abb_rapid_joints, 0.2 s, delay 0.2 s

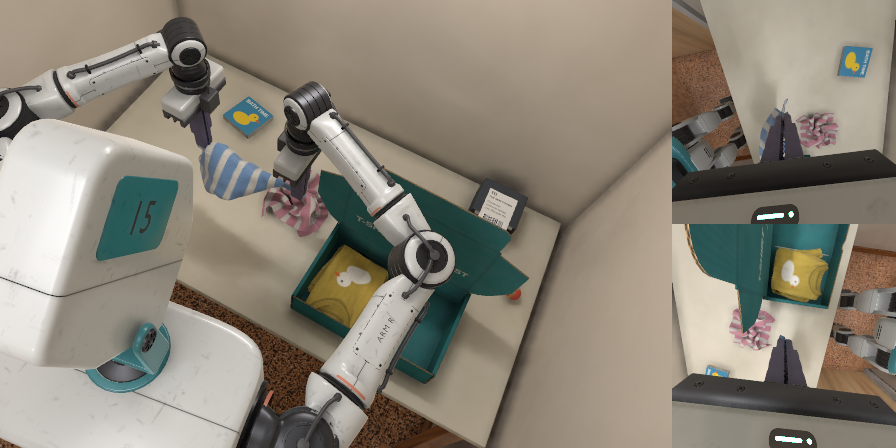R joints 96 18 -79 79 93 -103 -18, 504 -70 276, 0 1 -100, -99 17 0, 2. L joints 98 26 -82 73 94 -102 -53, 545 156 276, 0 -1 -100, 98 -18 0, 3. Torso joints 405. Base. Camera -27 -229 1179, 47 6 -88, 32 -94 11
T_ROB_R: MoveAbsJ [95.5,18.3,-78.6,79.2,93.1,-103.3,-18.3], vmax, fine, tool0;
T_ROB_R: g_MoveTo 2.3;
T_ROB_L: MoveAbsJ [97.6,26.4,-82.4,73.1,93.9,-102.0,-52.8], vmax, fine, tool0;
T_ROB_L: g_MoveTo 3.5;
Set_torso [404.6];
Set_base [0.0,0.0,0.0];

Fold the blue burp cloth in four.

T_ROB_R: MoveAbsJ [95.5,18.3,-78.9,79.2,92.8,-103.7,-18.2], vmax, fine, tool0;
T_ROB_R: g_MoveTo 2.0;
T_ROB_L: MoveAbsJ [97.6,26.6,-82.8,73.3,93.3,-102.3,-52.7], vmax, fine, tool0;
T_ROB_L: g_MoveTo 0.0;
Set_base [0.0,0.1,0.0];
